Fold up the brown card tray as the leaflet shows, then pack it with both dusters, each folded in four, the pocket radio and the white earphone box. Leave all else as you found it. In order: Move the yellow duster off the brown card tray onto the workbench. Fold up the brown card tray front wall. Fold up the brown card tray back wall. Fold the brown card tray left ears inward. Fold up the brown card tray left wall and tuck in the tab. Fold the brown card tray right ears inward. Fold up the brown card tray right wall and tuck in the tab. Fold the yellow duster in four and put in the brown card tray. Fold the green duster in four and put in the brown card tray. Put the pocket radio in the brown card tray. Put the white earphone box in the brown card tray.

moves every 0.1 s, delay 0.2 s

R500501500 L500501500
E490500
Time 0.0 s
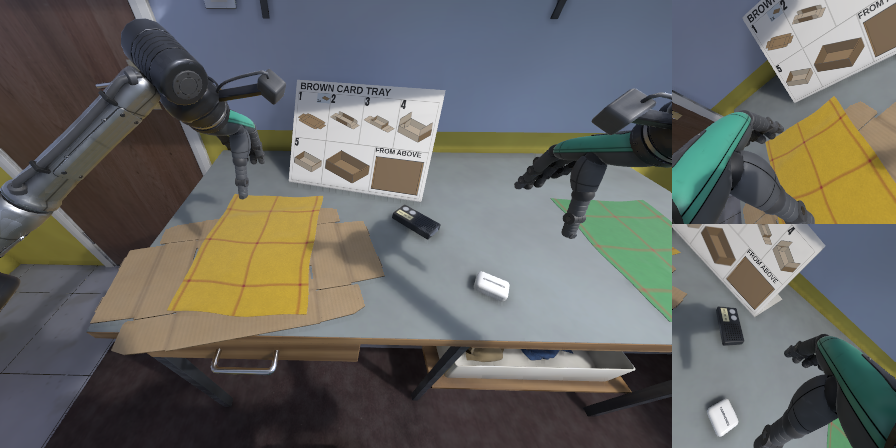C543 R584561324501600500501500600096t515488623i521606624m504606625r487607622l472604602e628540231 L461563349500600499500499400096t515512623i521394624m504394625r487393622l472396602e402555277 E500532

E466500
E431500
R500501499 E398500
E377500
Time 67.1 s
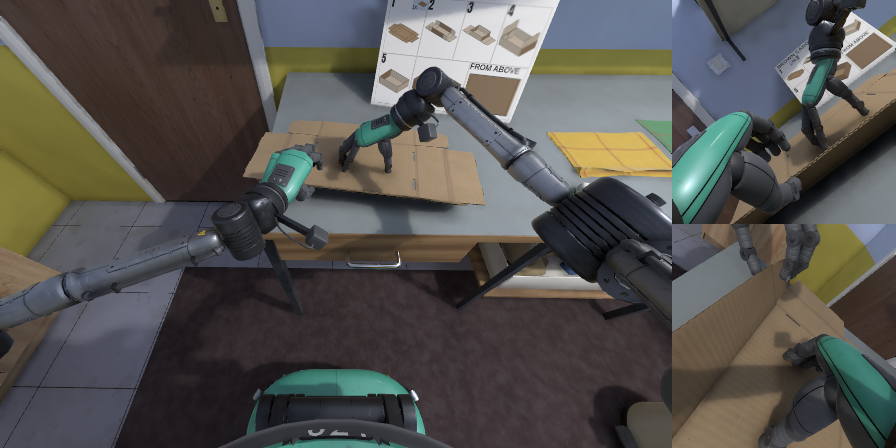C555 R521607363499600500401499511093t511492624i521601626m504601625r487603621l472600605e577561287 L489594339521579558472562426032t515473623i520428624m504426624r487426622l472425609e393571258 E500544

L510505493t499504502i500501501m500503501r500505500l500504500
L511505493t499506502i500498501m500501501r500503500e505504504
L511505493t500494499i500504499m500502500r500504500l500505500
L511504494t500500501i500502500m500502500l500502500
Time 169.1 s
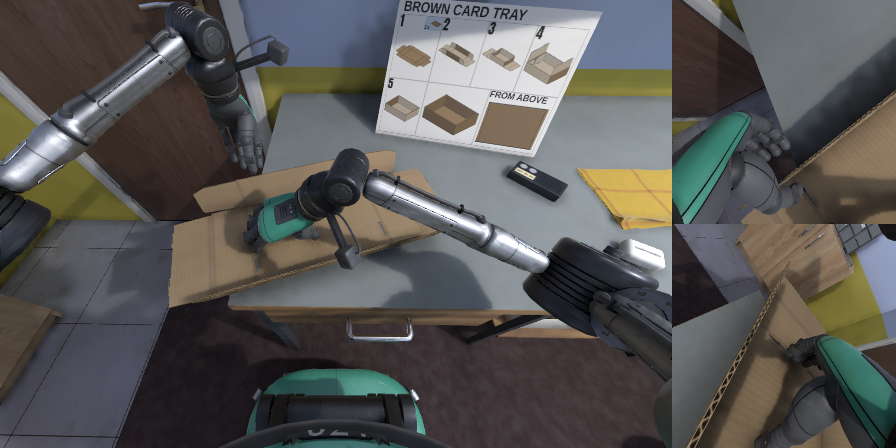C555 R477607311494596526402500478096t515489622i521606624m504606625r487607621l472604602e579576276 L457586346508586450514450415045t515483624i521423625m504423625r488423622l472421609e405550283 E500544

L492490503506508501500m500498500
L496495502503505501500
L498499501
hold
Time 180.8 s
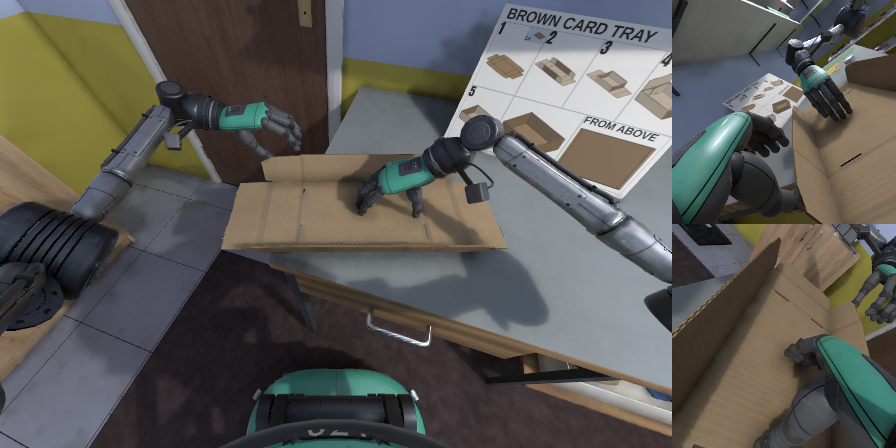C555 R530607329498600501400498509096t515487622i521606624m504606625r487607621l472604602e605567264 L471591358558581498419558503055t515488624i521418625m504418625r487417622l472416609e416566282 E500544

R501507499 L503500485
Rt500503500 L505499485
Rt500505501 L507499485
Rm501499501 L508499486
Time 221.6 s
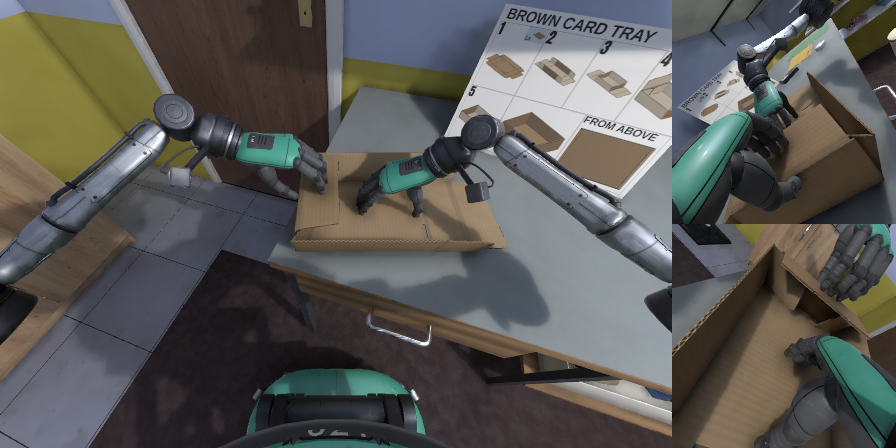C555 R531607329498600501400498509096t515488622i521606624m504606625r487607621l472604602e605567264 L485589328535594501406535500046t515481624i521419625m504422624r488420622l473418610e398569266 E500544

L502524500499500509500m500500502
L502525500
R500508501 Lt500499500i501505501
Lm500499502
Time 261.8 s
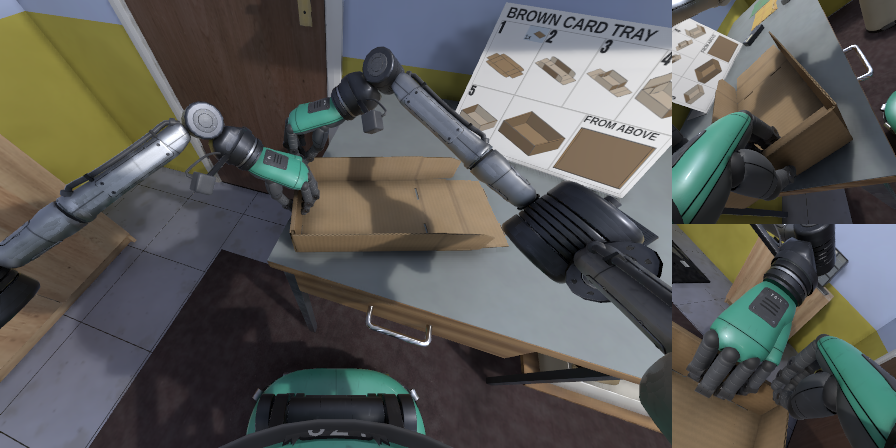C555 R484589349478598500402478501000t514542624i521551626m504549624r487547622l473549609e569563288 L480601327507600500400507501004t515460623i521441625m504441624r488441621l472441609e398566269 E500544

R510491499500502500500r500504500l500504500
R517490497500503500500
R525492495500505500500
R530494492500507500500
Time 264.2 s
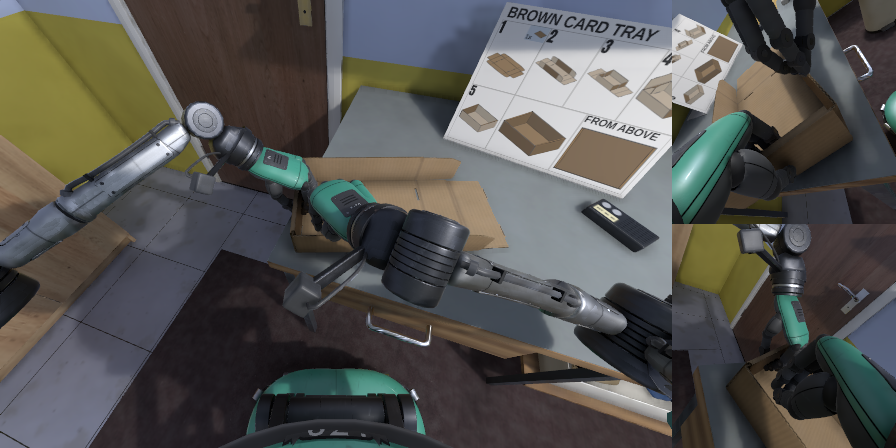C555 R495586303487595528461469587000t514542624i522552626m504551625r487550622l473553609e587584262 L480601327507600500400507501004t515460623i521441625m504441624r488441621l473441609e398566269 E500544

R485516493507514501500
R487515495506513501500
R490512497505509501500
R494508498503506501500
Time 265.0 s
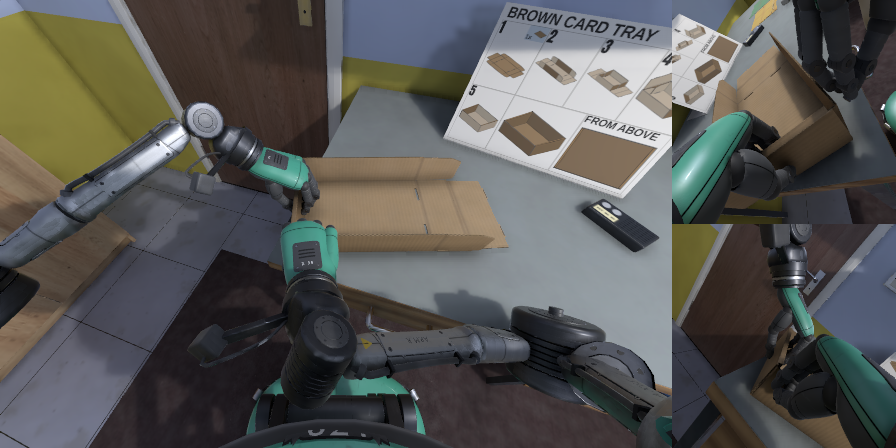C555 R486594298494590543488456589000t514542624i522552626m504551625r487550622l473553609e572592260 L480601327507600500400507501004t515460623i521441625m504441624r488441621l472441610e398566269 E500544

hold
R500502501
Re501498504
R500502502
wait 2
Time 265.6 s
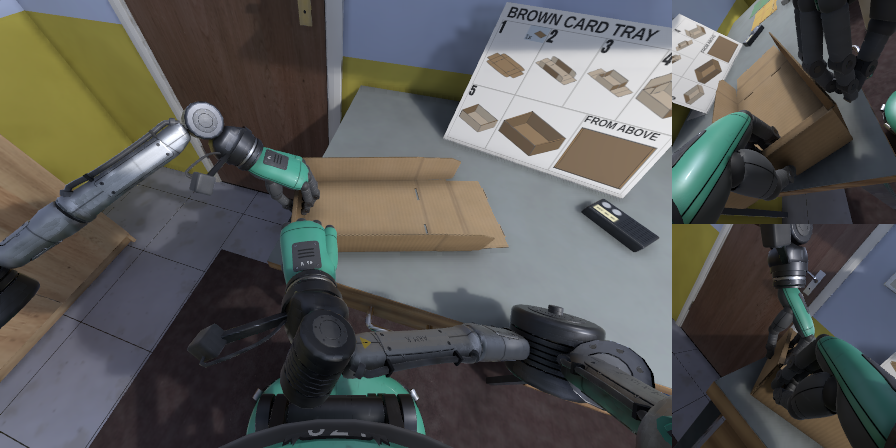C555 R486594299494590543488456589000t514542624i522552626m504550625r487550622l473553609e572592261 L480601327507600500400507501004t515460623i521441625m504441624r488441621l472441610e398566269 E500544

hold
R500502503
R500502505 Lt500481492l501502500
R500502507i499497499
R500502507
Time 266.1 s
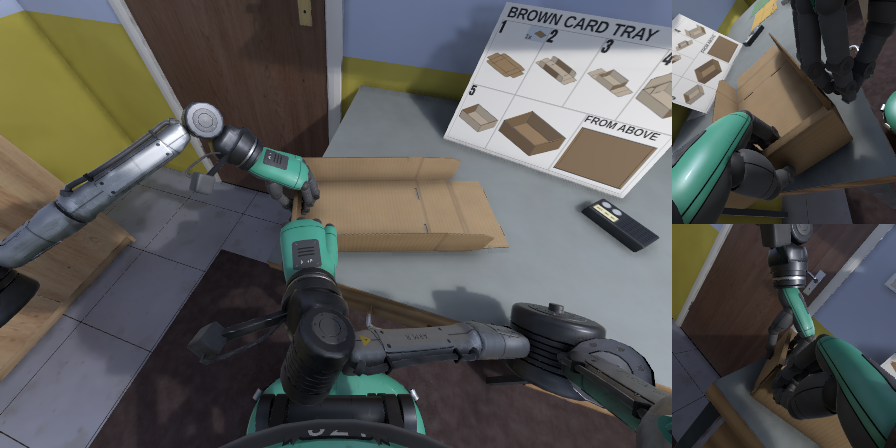C555 R486594300494590543488456589000t514542624i522552626m504550625r487550622l473553609e572592261 L480601327507600500400507501004t515460623i521441625m504441624r488441621l472441610e398566269 E500544

R500502507
R501502507
R501502508
R500503509i500497499
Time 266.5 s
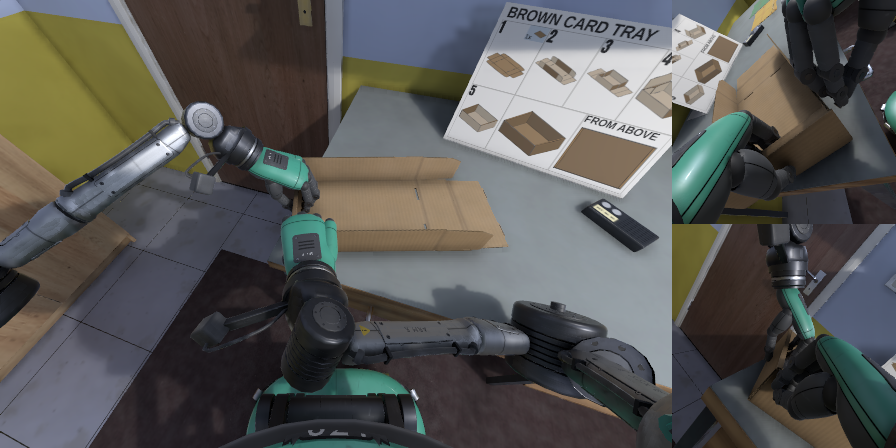C555 R486593302494590543488456589000t514541624i521551626m504547624r487550622l473553609e572591262 L480601327507600500400507501004t515460623i521441625m504441624r488441621l472441610e398566269 E500544

hold
R500503505500500500500
Rr500501500
Lt502481492i500510496l500500499
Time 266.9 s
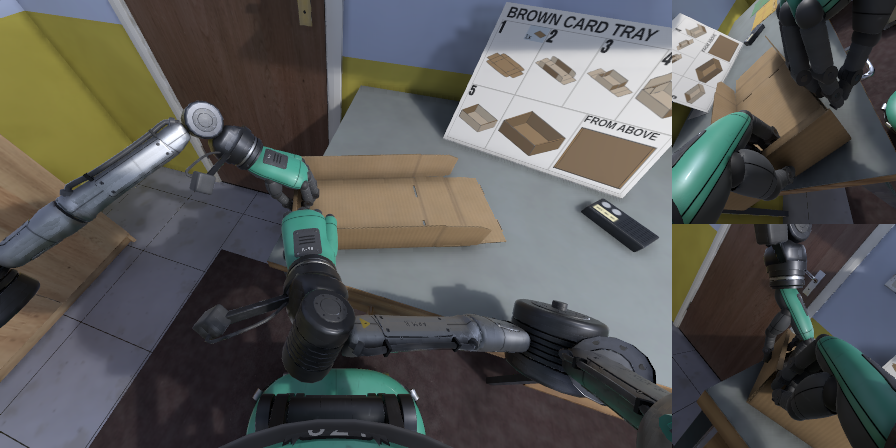C555 R486593303494590544488456589000t515541624i521551626m504545622r488550621l473553609e572591262 L480601328507600500400507500004t514460623i520441625m504441624r488441621l472442610e398566269 E500544

hold
R500502503499500499500
R499500503498501498500
R499496503497502496500t501503498
R498492502496503494500
R497489501495503492500t501503499
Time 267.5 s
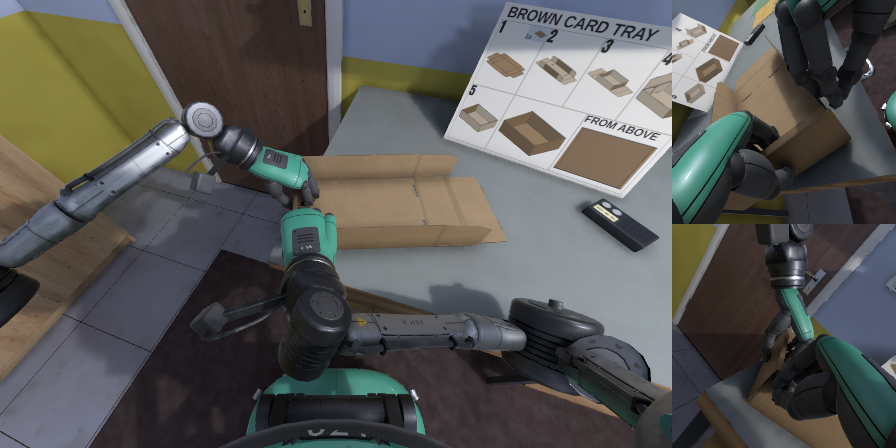C555 R486592303498591542488458590000t515541624i521551626m504547624r488550621l473553609e570591263 L480601327507600500400507500004t514460623i521441625m504441624r488441621l472441609e398566269 E500544

R497487501495503492500
R497488505497502494500
R497491510498501497500
R497494514t501502499
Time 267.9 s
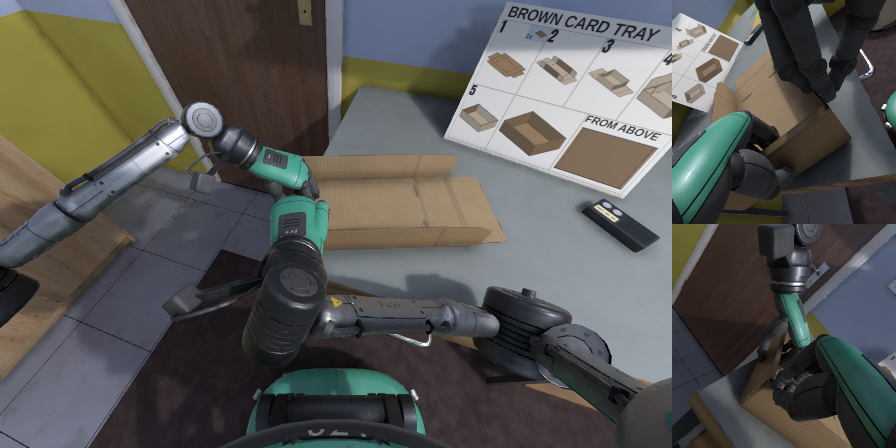C556 R486587304508593536488465593000t515541623i521551626m504550625r488551621l473553609e561590267 L480601327507600500400507500004t514460623i521441625m504441624r488441621l472441609e398566269 E500544

R497497515e496494508
R498501514
R499504513
R500506510
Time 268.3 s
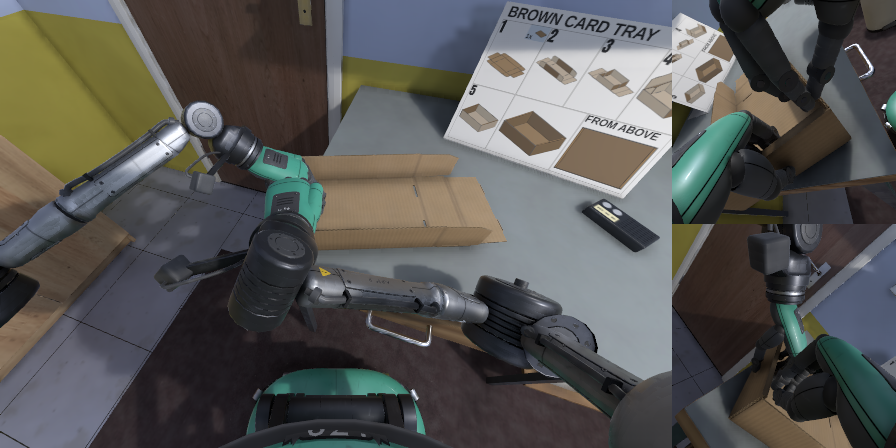C556 R485585310509593535488466593000t515541623i521551626m504550625r488551621l473553609e559588269 L480601327507600500400507500004t514460623i521441625m504441624r488441621l472441609e398566269 E500544

R500507507
R500507503
R500507501
R500507500 Lt503481492l499500500
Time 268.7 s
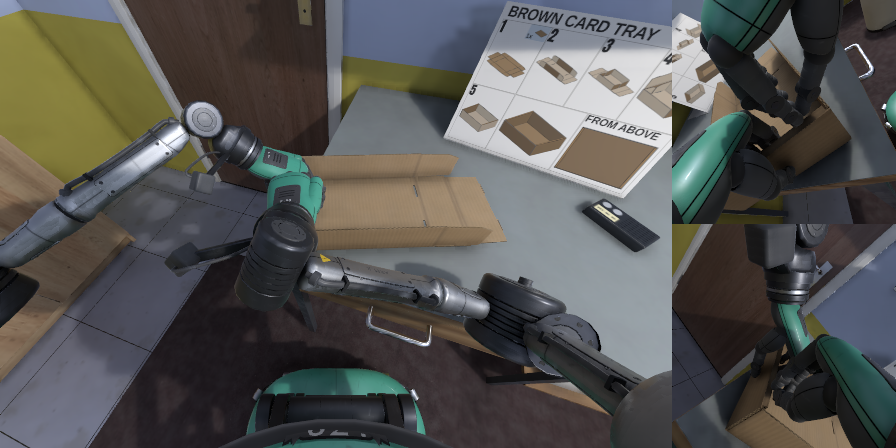C556 R485588313509593535488466593000t515541623i521551626m504550625r488551621l473553609e560588269 L480601327507600500400507500004t514460623i521441625m504441624r488441621l472441609e398566269 E500544

R500509500
R500510500
R500512500
R500513501 Lm501508496l501502500
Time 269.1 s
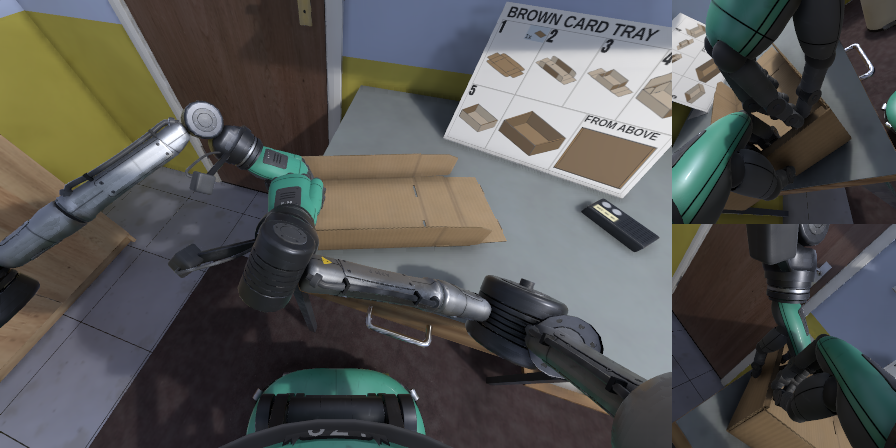C555 R484588314508593536489465593000t515541623i521551626m504550625r488551621l473553609e560588269 L480601328507600500400507500004t514460623i521441625m504441624r488441621l471441609e398566269 E500544

R500514501t502508497i500495498m500498499
R500515501t503522490i499487494m501494497
Rt506534481i498480490m501491495
Rt506533481
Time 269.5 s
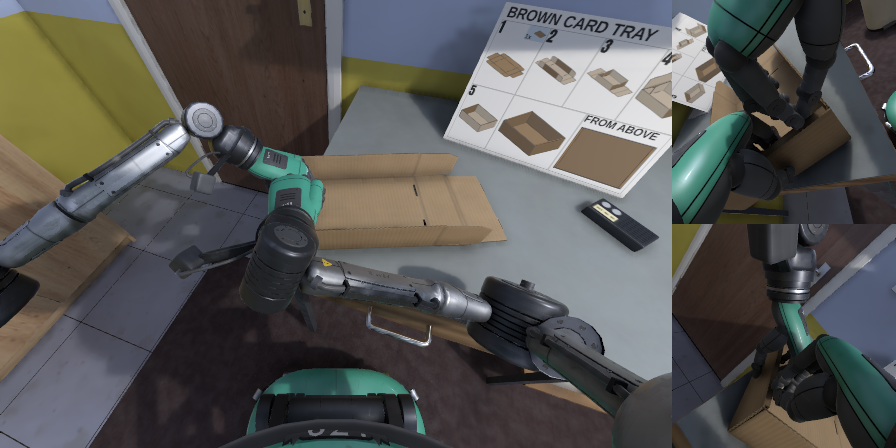C555 R484588314508593537489464593000t514543622i521551625m504549624r488551621l473553609e561589269 L480601328507600501400507500004t515460623i521441625m505441624r488441621l472442609e398566269 E500544

Rt506531482
Rt506530483
Rt506529483i498479489
Lt504483493i499509497m500507497l500501500
Rt505525485i498481491m500492496 L501504500t503486494i499508497m500506497
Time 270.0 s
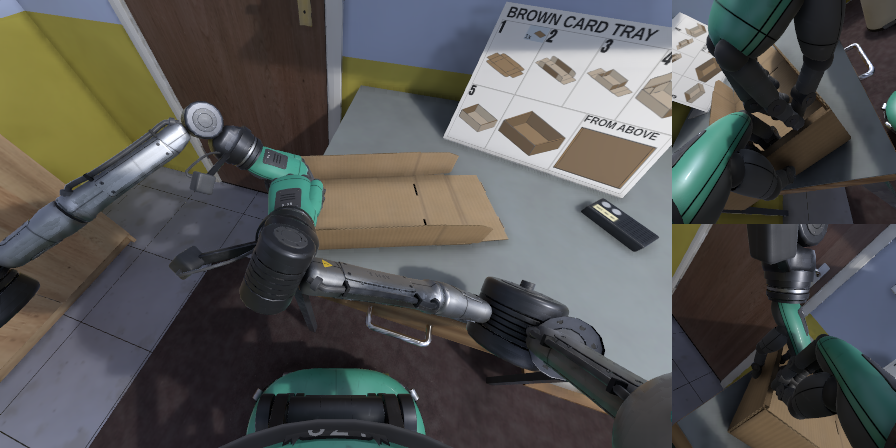C555 R484588314508592537489464593000t514548621i521551626m504550625r488551621l473553609e561589269 L480601328507600501400507500004t515460623i521441625m505441624r488441621l472442609e398566269 E500544

Rt504518490i499486494m500494497 Lt503489496i500506498m500505498
Rt503510495i500491497m500497499 L500504500t503490496i500505498m500504498r500500501
Rt502501498i500495498m501500500 Lt503491497
Rt501494501i500499500m500501501 Lt502492498i500504499m500503499r500501500
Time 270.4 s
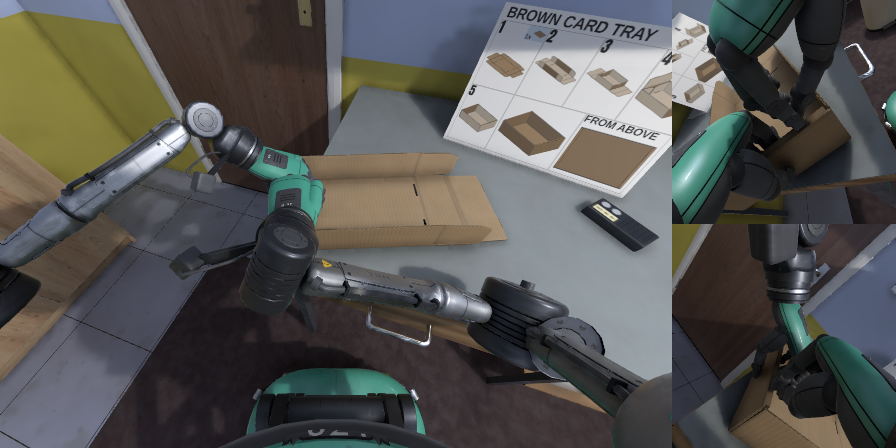C555 R484588314508592537489464592000t513548621i522551626m503550625r488551621l473553609e561589269 L480601328507600501400507501005t515461623i520441625m505442624r488441621l472442609e398566270 E500544

Rt500496500 Lr500502499l499500500
Rt500497500i501500500
Li500503499
Lm499502499l502500500
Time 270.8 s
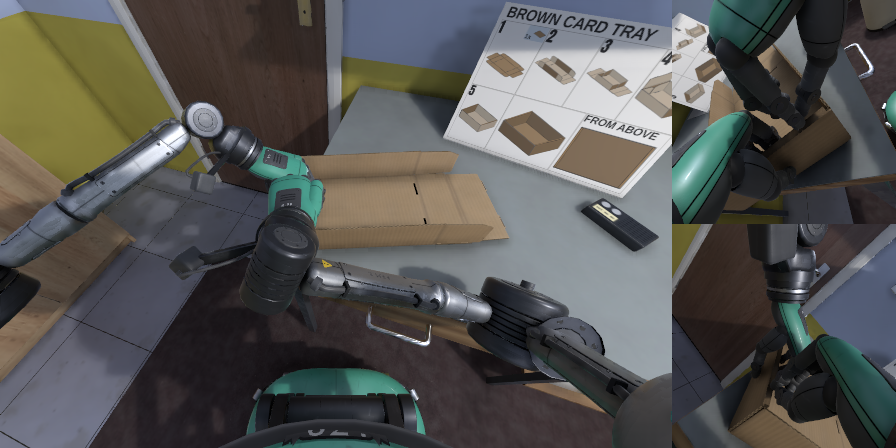C555 R484588314508592537489464593000t513542622i522551626m503551626r488551621l473553609e561589269 L480601328507600500400507501005t515462623i520441625m505441624r488441621l471442609e398566270 E500544

Rt501501500 Lt502492497
Ri500501500 Lt502488496i500505498m500503499
Rm501500499 Lt504477490i500511496m500506497r500502499l500501499
Lt505468483i500517493m501509496r500503499l500502499
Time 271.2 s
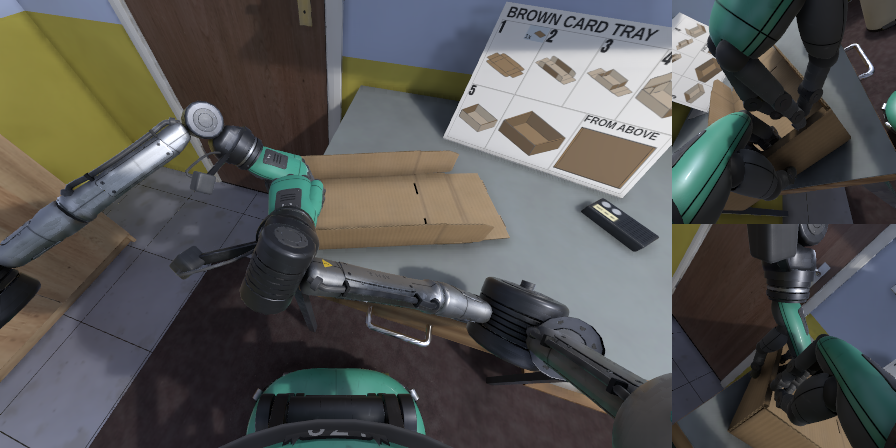C555 R484588314508593537489464593000t513541622i522550625m503551626r488551621l473553609e561589269 L480601328507600500400507501006t515462623i520441625m504441624r488442621l473442610e398566270 E500544

Lt505468483
Rm500499500 Lt505468483i499517493m501510496
Lr501504499
Rt501502500
hold
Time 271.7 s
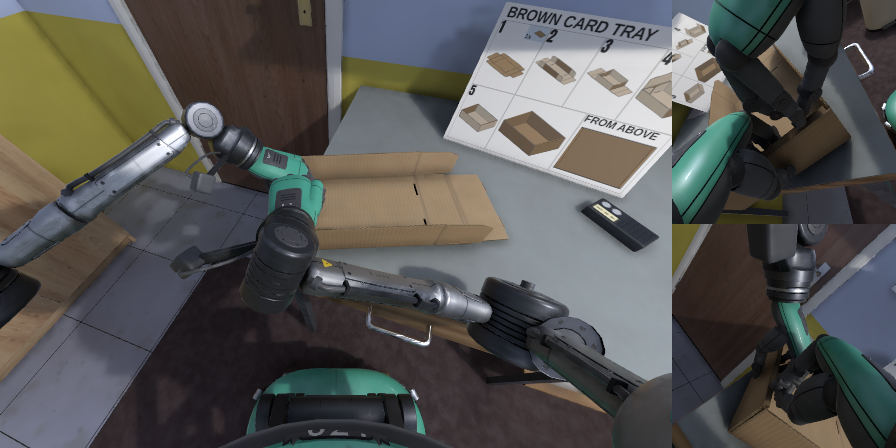C555 R484589314508593537489464593000t513541622i522549625m504551625r488551621l473553609e561589269 L480601328507600500400507501004t515460623i520442625m505442624r488442621l473442609e398566270 E500544

R500512501
R500510501i500501500
R500505501498500498500
R500501501
R501495501499499499500
R503490501499498500500i501504501
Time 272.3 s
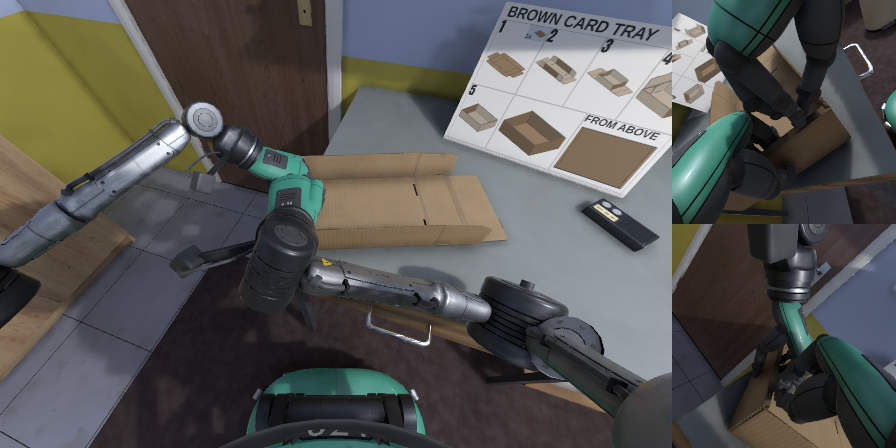C556 R484588314509593536489465593000t513541622i521549625m504551625r488551621l473553609e560588269 L480601328507600500400507501003t516460623i520442625m505442624r488442621l473442609e398566269 E500544

R506488500499495501500t501500500m500501500r500502500l500502500
R509490499499491502500t501497500i501506501m500503500r500504500l500504500e518495502
R513493499499487502500t501493501i501510502m500507500r500508500l500506500
R516495499499484503500t501495501i500507501m500504500r500504500l500504500
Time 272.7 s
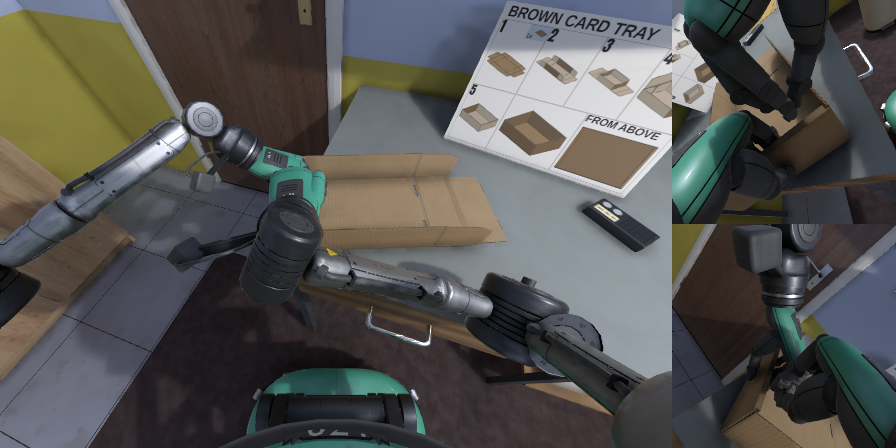C556 R486584314507593535484466593000t513541622i522550625m504551625r488551621l473554609e564587270 L480601327507600500400507501003t516460623i520441625m505442624r488442621l473442609e399566269 E500544

R517496499499483503500t501493501i500510501m500506500r500506500l500506500
R518496499499482504500t501498500i500507500m500503500r500502500l500503500
R518496499499482504500t501495501i500505499m500505500r500505500l500506500
R518497498499482504500t500500501i500504498m500501500r500501500l500501500
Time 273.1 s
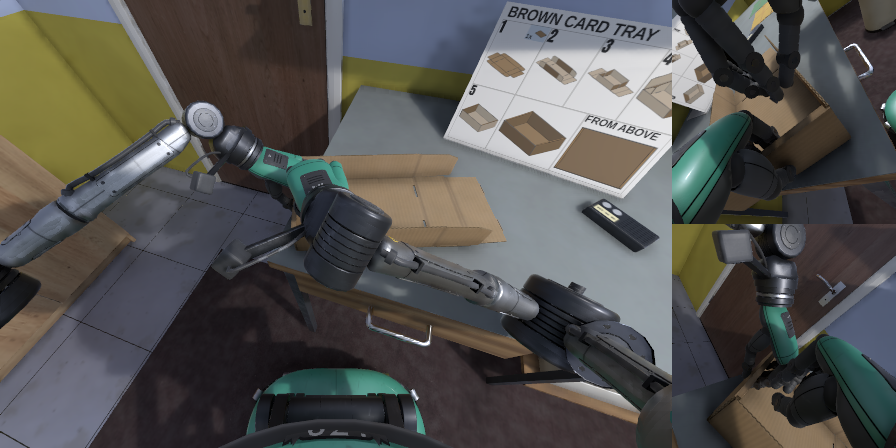C556 R492581313495594534465467588007t514534623i521554627m504558625r488558621l473560609e579586266 L480601327507600500400507501003t516460623i520441625m505442624r488442621l473442609e398566269 E500544

R519497498499482503500t500496500i500507499m500505500r500505500l500505500
R521497498499482503500t500499500i499505500m500502500r500503500l500502500
R525497497499482504500t501496500i499506500m500505500r500505500l500505500
R529498496500482504500i500502500l500502500e550466473
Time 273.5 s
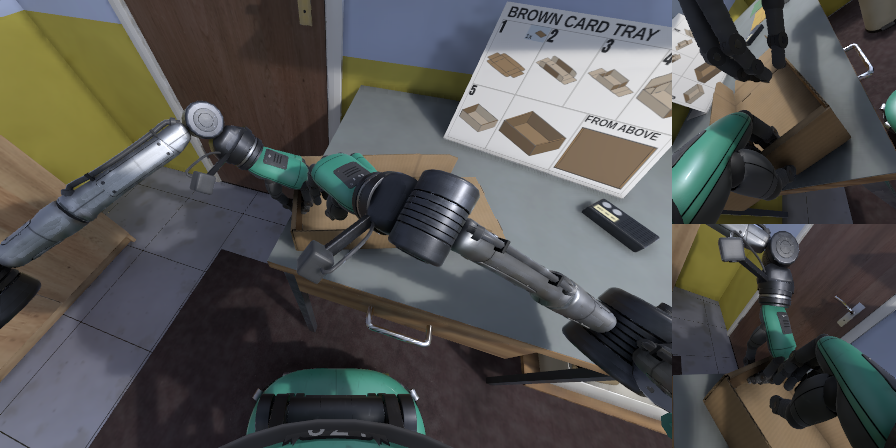C556 R499580312483594529445466576015t514532624i522562625m504562625r488562621l473564609e597580259 L480601327507600500400507501003t516460623i520441625m505442624r488442621l473442609e398566269 E500544

R533499495501482504500t500495500i500505500m500505500r500505500l500505500e552457467 Lm500510495l502502500
R536499494502482505500t500497500i500502500m500502500r500502500l499502500
R537500494502483505500t500495500i500505500m500505500r500505500l499505500
R537500495502484504500t500498500i500501500m500501500r500501500l500501500
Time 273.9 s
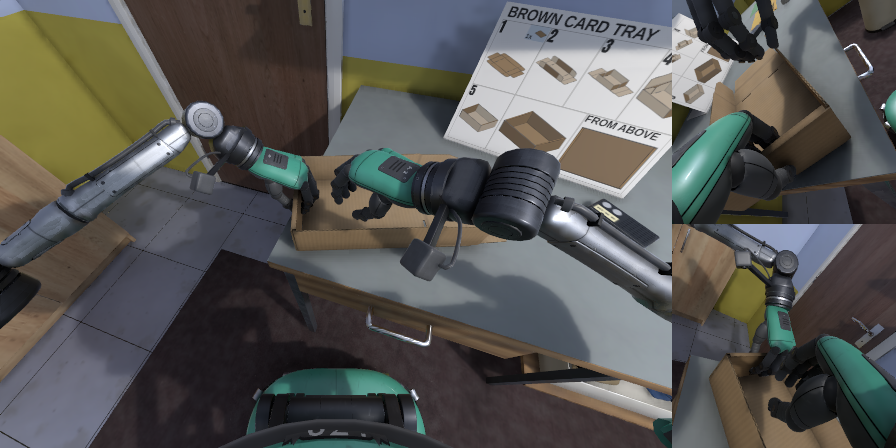C555 R511578310471593524429462559024t515527624i521567625m504567625r488567621l473569609e617564245 L480601327507600500400507501003t516460623i520441625m505442624r488442621l473442609e398566269 E500544

R537501497502485504500t500494500i500505500m500506500r500505500l500506500e520456471
R536501497502486504500t500496500i500504500r500504500l500504500e512467474
R533502497501487504500t500496500i500505500r500505500l500505500e508471481
R529501496501487503500t500496500i500504500m500504500r500504500l500504500e506462490 Ll500502499
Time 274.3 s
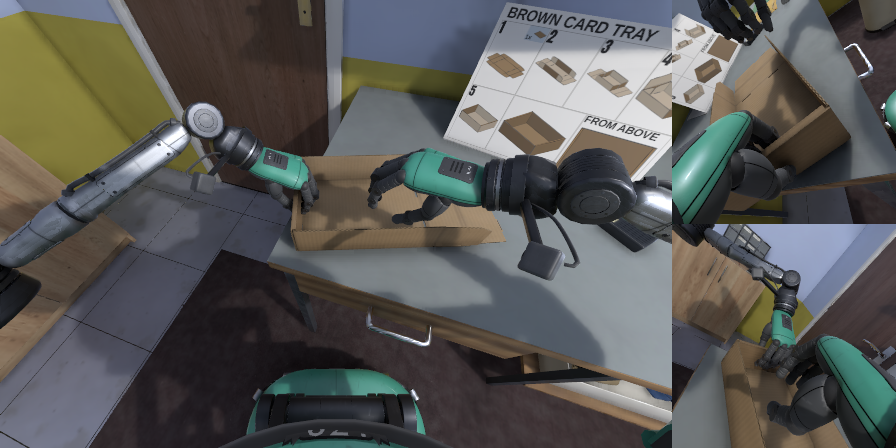C556 R525577307460590519420456540033t515523624i521570625m504571625r488571622l473573609e627544232 L480601328507600500400507501003t516460623i520442625m505442624r488442621l474442609e398566269 E500544

R526502496501489502500e503453497
R528501496501490502500t500497500i500503500m500503500r500503500l500503500
R535502495501490503500t500498500
R540501495501489504500t500497500i500503500m500503500r500503500l500503500e500489489
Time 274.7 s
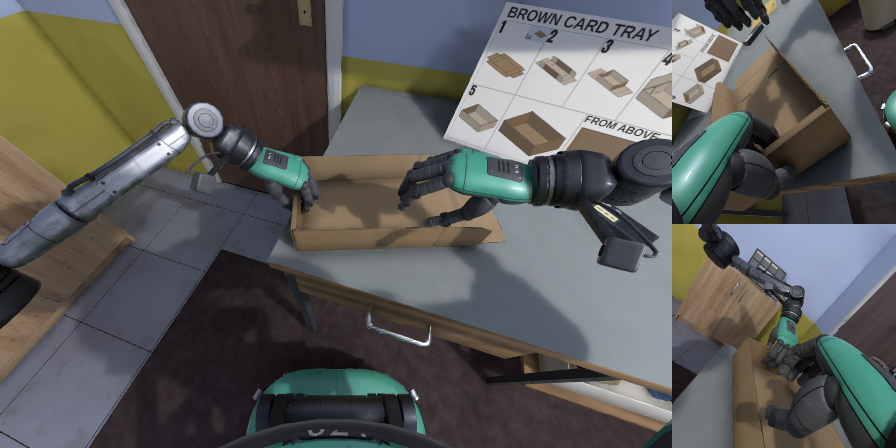C555 R537577305454588514416452525042t515519624i521575626m504576625r488576622l473578609e628527230 L480601328507600500400507501003t516460623i520442625m505442624r488442621l473442609e398566269 E500544

R539501494500490504500t500497500e501505488
R535502494500492504500e501511489
R536503494499493503500t500497500i500502500m500502500r500502500l500502500e501511491
R540502494500492503500e501511493
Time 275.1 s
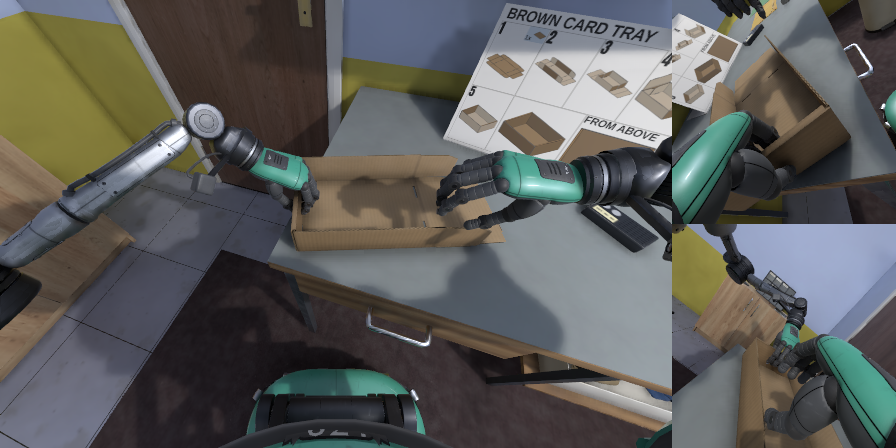C556 R552576303448585509416447513048t515516624i521578626m504579625r488579622l473581609e628525225 L480601327507600500400507501003t516460623i520442625m505442624r488442621l473442609e398566269 E500544

R541503493500491502500t500497500i500503500m500503500r500503500l500503500e502512496
R538503494499492502500e501510499
R530503495499493502500e501508502
R521504496499495501500e501505503
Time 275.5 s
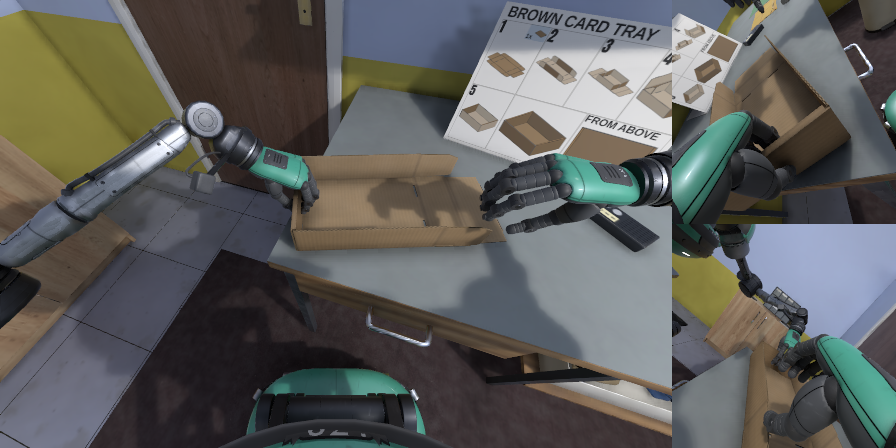C555 R568576300443582505418443505053t515513624i521581626m504581625r487581621l473584609e629529222 L480601328507600500400507501003t516460623i520442625m505442624r488442621l473442609e398566269 E500544

R511503498499496500500e501503503
R504502499e501501502
Re501501501
R500502500
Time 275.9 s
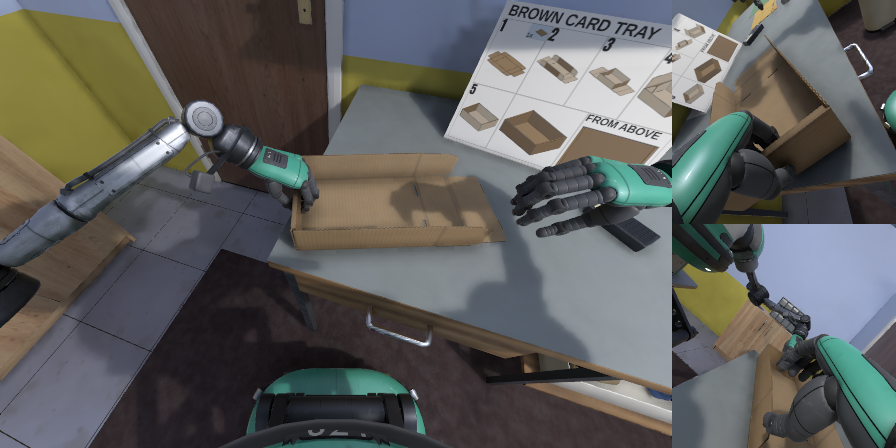C556 R576576298441581501419441500054t515512624i521581625m504582625r487582621l473585609e629530223 L480601327507600500400507501003t516460623i520442625m505442624r488442621l473442609e398566269 E500544

hold
Lt504468482m500511494l500501500
L500503500
L500501500
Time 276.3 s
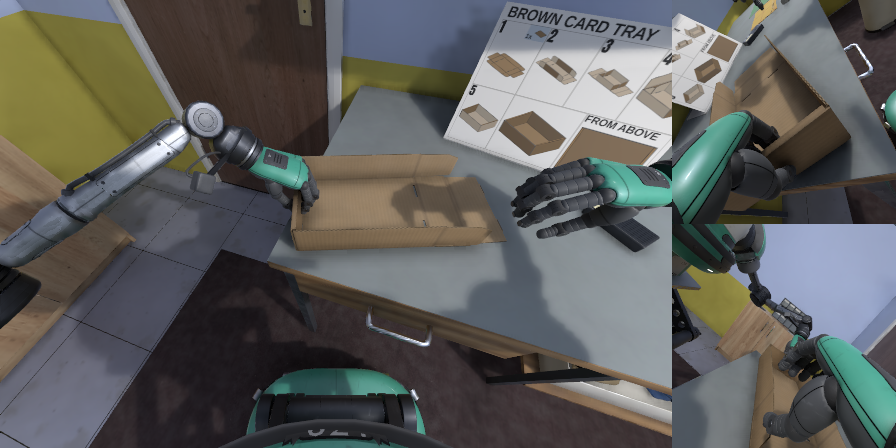C556 R576576298441581500419441500054t515512624i521581625m504582625r487582621l473585609e629530223 L480601327507600500400507501003t516460623i520441625m505442623r488442621l473442609e398566269 E500544

hold
L501500501
hold
L500501500
hold
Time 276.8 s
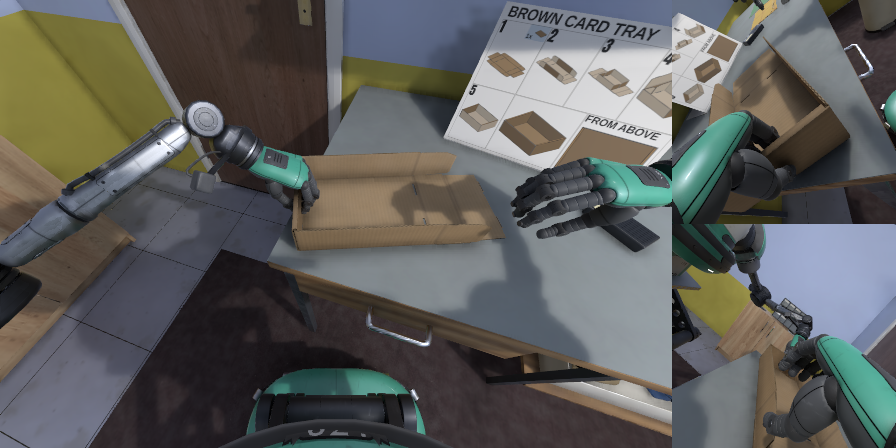C556 R576576298441581500419441500054t515512624i521581625m504582625r487582621l473585609e629530223 L480601328507600500400507501003t516460623i520441625m505442623r488442621l473442609e399566269 E500544

B500501498
B499503491
B498505480
B498508469
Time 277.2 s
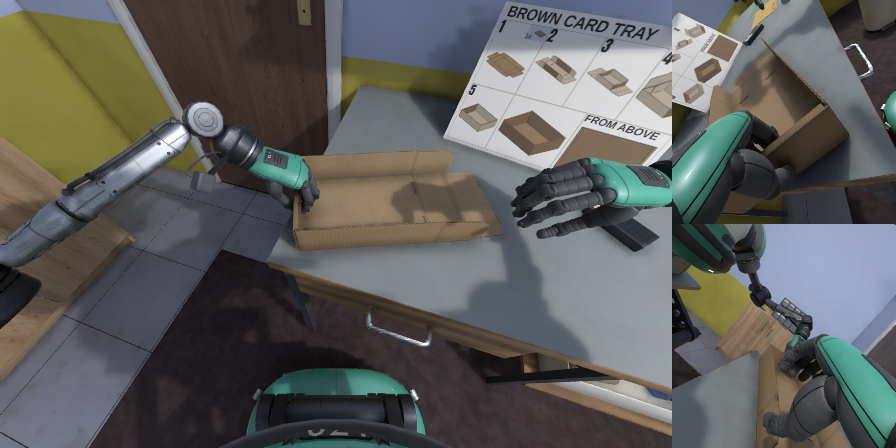C556 R576576298441581500419441500054t515512624i521581625m504582625r487582621l473585609e628530223 L480601327507600500400507501003t516460623i520441625m505442623r488443621l473443609e398566269 E500544

Lt503469483i500518492r500503499l500502500 B497511460
B496514450
B496517442
Lt501469483i499520492l499499500 B496519434
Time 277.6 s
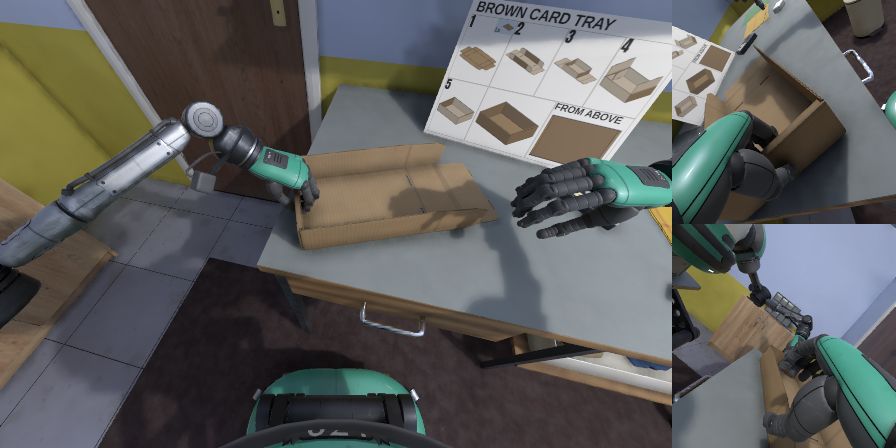C556 R576576298441581500419441500054t515512624i521581625m504582625r487582621l473585609e629530223 L480601327507600500400507501003t517459623i521440625m505442623r488444621l473444609e398566269 E500544

B495520428
B495522422
B495523418
B494524416
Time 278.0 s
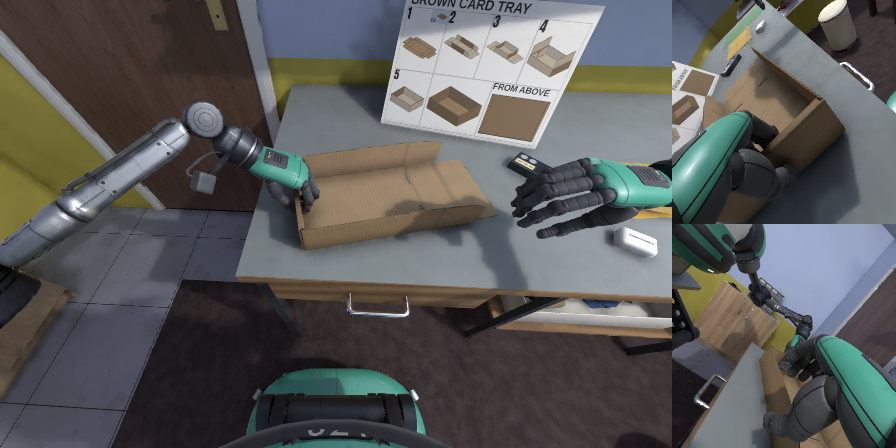C556 R576576298441581500419441500054t515512624i521581625m504582625r487582621l473585609e628530223 L480601327507600500400507500003t517459623i522440625m505442623r488445621l472443609e398566269 E500544

B494524416
B495524416
B495523418
L500501501 B495522422
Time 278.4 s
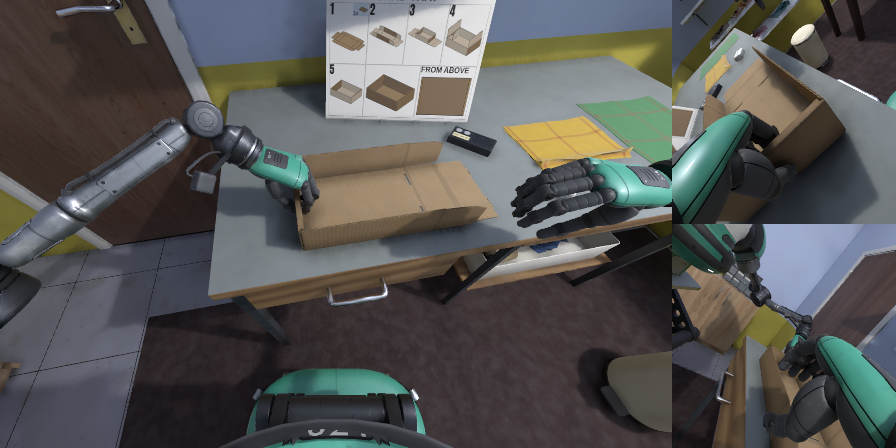C555 R576576298441581500419441500054t515512624i521581625m504582625r487582621l473585609e629530224 L480601328507600500400507500003t517459623i522440625m505442623r488445621l472443609e399566269 E500544

B495520427
B496518433
Lt499470483i498520491r500501500 B496516441
B496514449
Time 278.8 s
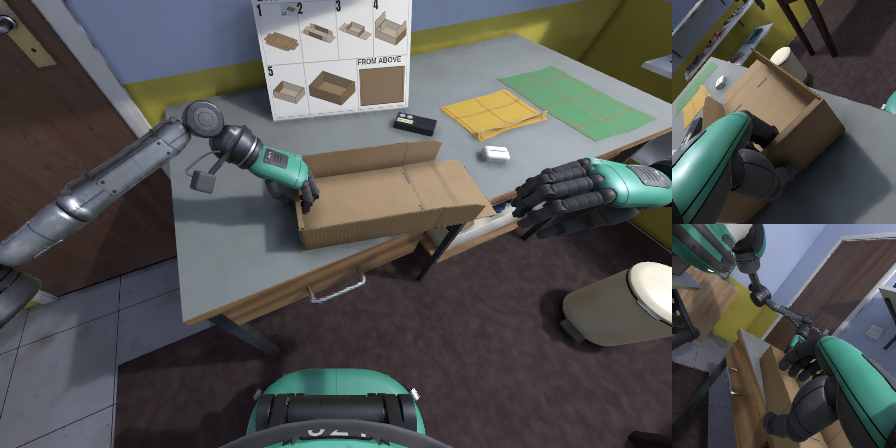C555 R576576298441581500419441500054t515512624i521581625m504582625r487582621l473585609e629530223 L480601328507600500400507500003t517459623i522440625m505442623r488445621l472443609e399566269 E500544

B496512458
B497509468
B499506479
Lt500470484i501521491m500510495r500503499
